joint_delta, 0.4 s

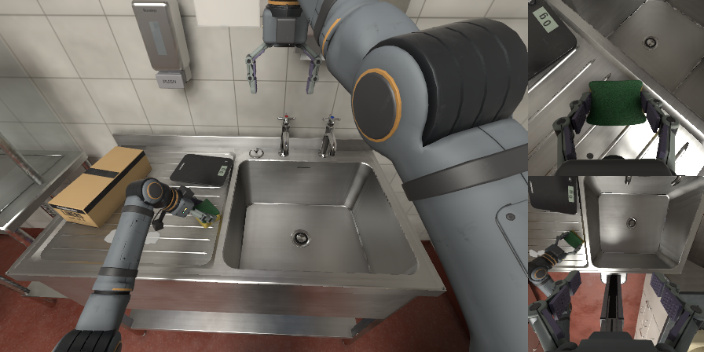R joints 114 -19 2 8 -115 21, 606 -17 701, 0 0 -100, 0 -100 0, 106. L joints 16 18 94 42 -83 -42, 584 217 305, 40 -41 -82, -72 -70 0, 77. Torso joints 774. Camera 137 4 896, 73 3 -69, 4 -100 0

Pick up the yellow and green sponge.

R492500513498494501500 L501500496500500499494
